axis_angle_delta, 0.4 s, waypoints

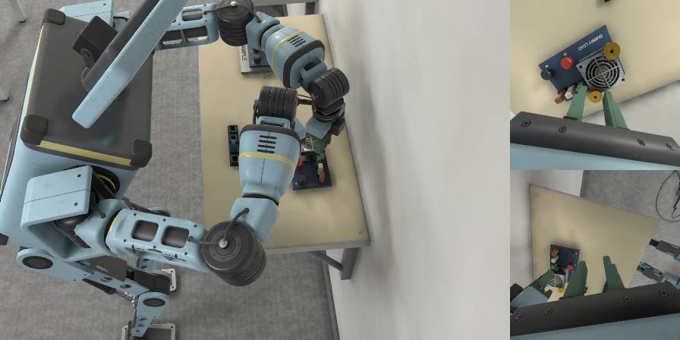R 467 -113 182, 1 0 -100, -89 -45 -1, 29. L 594 23 73, 0 0 -100, 63 78 0, 29. Base. Camera 386 -881 1272, 2 57 -82, 100 -8 -3

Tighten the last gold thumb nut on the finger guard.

right position: 0.0 0.0 0.0; rotation: -0.33 0.83 -0.46 0.1
left position: 0.0 0.0 0.0; rotation: 0.00 0.00 1.00 43.0
base: 0.0 0.0 0.0
